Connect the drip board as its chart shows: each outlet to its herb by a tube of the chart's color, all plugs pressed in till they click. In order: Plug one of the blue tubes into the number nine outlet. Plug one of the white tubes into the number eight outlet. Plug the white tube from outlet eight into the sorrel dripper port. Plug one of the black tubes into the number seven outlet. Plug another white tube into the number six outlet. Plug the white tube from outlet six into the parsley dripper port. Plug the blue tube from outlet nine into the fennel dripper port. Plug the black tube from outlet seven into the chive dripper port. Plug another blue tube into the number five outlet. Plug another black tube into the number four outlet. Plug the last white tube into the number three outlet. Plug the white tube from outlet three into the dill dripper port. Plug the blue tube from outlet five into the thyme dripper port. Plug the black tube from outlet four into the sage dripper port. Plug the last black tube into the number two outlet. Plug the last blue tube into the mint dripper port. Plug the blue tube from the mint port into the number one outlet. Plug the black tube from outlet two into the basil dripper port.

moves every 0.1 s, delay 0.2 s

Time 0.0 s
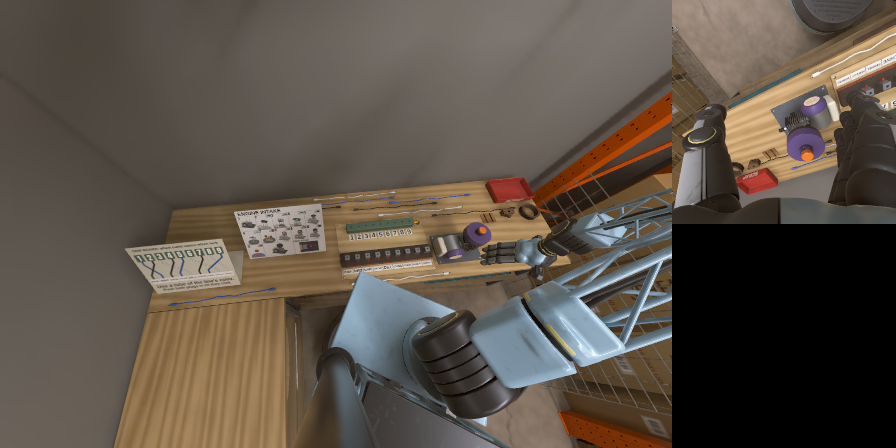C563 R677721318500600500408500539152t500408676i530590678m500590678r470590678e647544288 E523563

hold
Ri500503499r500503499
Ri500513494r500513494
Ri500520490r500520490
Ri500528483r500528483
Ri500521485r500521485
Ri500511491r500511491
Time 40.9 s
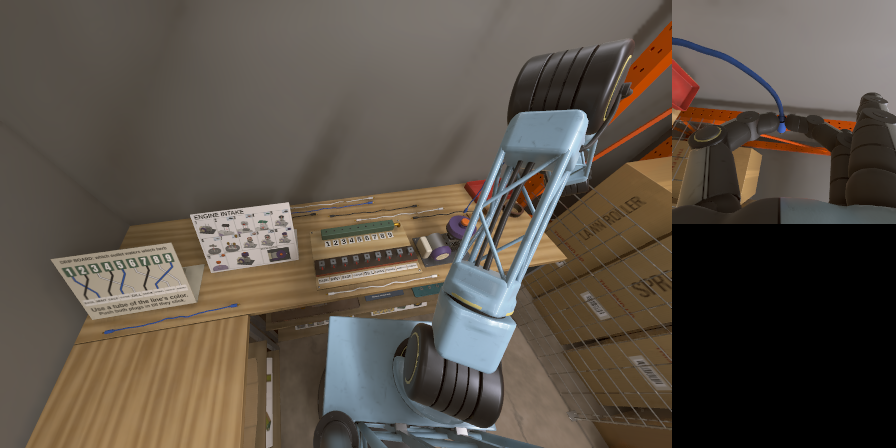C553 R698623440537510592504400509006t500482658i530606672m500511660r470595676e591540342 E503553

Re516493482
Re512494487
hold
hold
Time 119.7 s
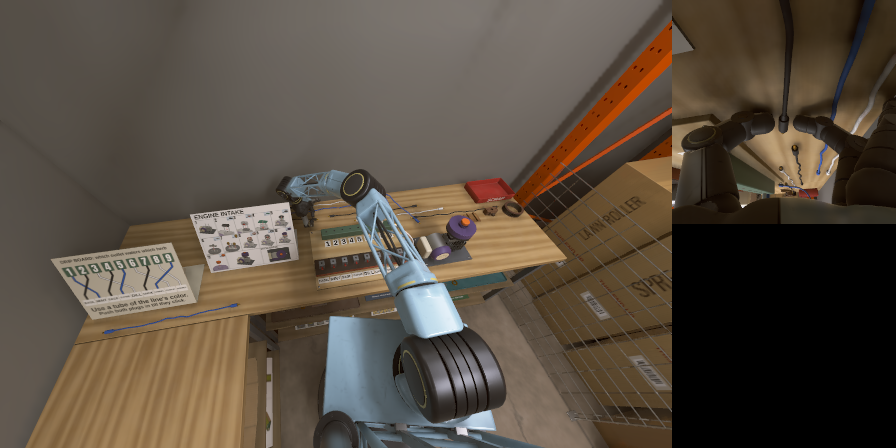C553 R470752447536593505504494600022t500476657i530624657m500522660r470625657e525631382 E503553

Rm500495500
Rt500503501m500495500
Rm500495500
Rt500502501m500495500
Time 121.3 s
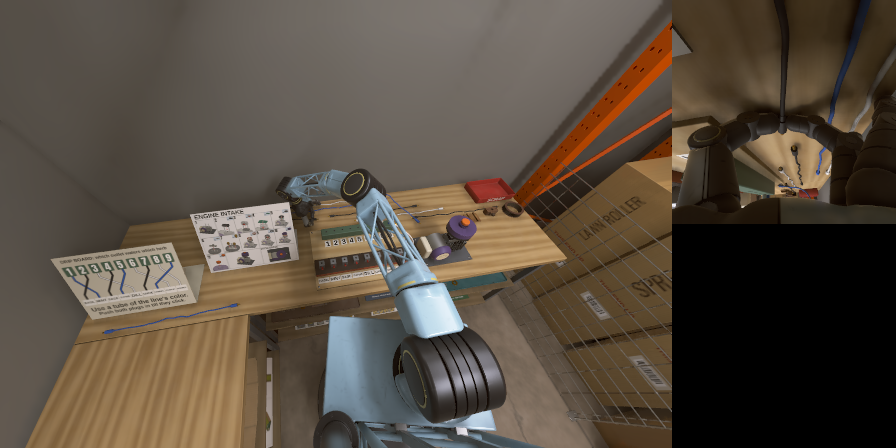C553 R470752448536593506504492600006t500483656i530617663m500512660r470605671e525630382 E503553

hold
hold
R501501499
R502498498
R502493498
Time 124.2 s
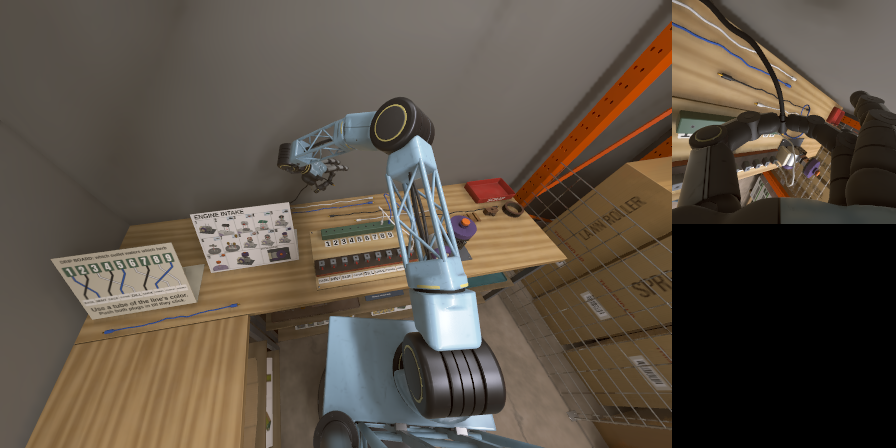C553 R498681454554573541563432537006t500483658i530594676m500512661r470595677e542569370 E503553

R531490480525515506500
R526505475523513506500
R520517472522512506500e502501501
R515523473522511506500e500511507
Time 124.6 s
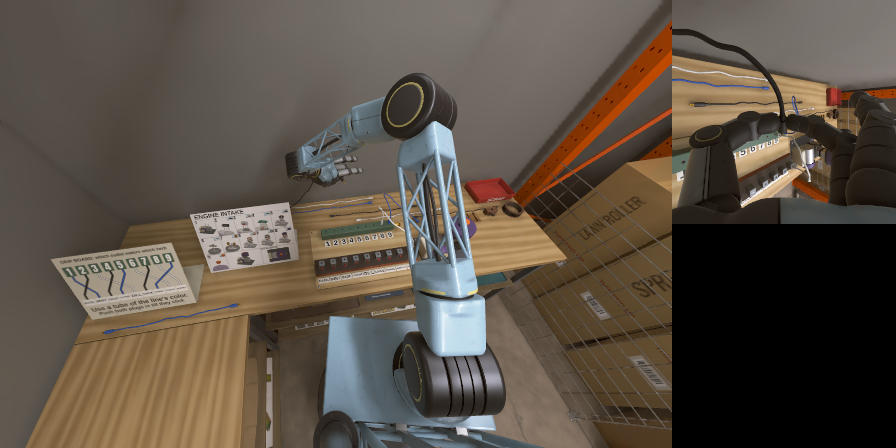C553 R510675447558562553573431500006t500483658i530594676m500512661r470595677e545559365 E503553

R514528473522510507500e494516510
R512530472523509508500e490520511
R511531471523508508500
R513534470523508509500
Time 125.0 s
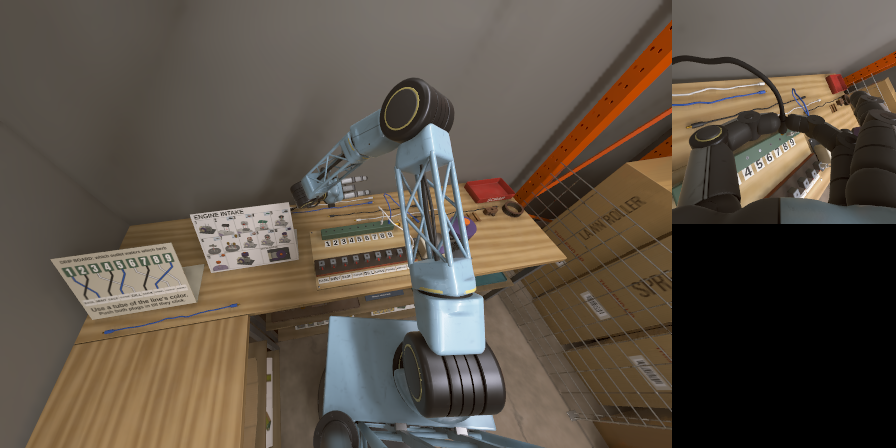C553 R517685436561549562577446467006t500483658i530594676m500512661r470595677e545561366 E503553

R513536469523507510500
R513540466523506510500
R515544469522505509500
R515552481520504509500e462549511
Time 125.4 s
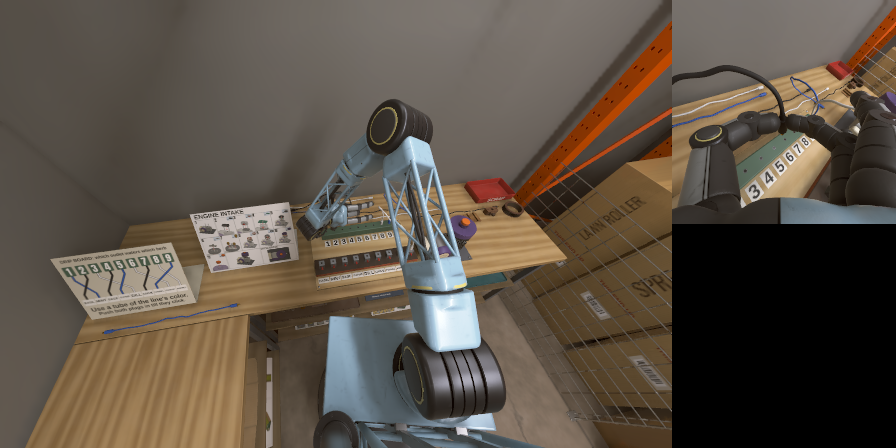C553 R522699422562535570578473444006t500483658i530594676m500512661r470595677e540573372 E503553

R519553495516503507500e450542503
R530539511509501504500e477528503
R544523522
R550511525
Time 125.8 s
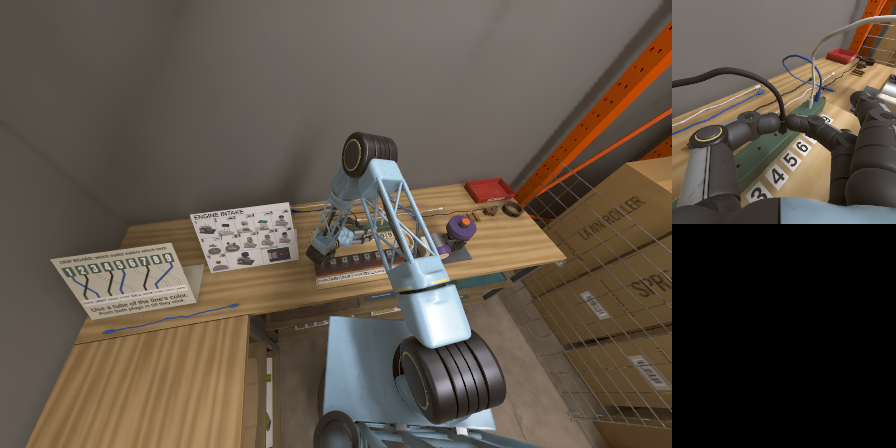C553 R530721416562523575578499437006t500483658i530594676m500512661r470595677e526594377 E503553

R541504521
R528501515
R521501510
R512500505
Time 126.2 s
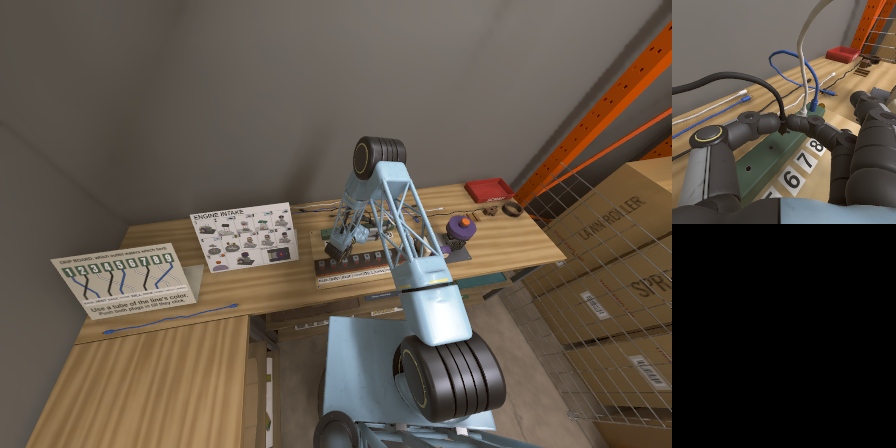C553 R549726426562522575577500436006t500483658i530594676m500512661r470595677e533598380 E503553

Rt500513492i500498501m500479486r500498500
Rt500509495i500496502m500484490r500497501
R500500500t500507496i500497501m500487492r500497501
Ri500499500r500499500
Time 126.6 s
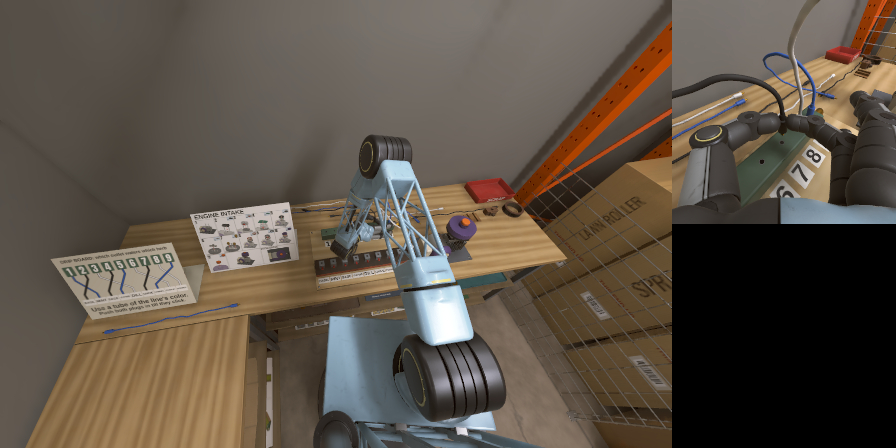C553 R553726428562523575577500437006t500483658i530594677m500512661r470593677e536597380 E503553

Ri500502499r500501499
hold
hold
hold
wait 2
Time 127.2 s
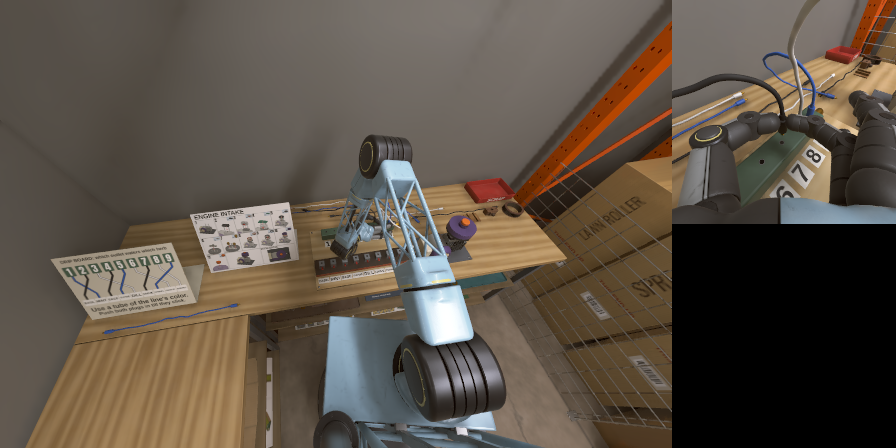C553 R553726428562523575577500437006t500483658i530593677m500512661r470593676e536597380 E503553

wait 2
R500504499499501504500
R499508498498502507500
R500507498498501506500t500508495i500501500m500486491r500501500
R500506499t500508496m500487492
R501504500
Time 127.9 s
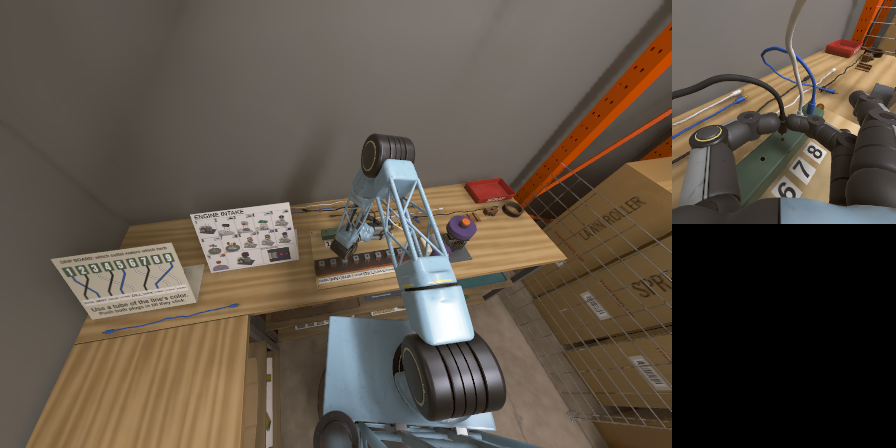C553 R552728427562527574576503435006t500483658i530593677m500512661r470593676e538596380 E503553

R501503501
R501503501
R500503500
R500502500
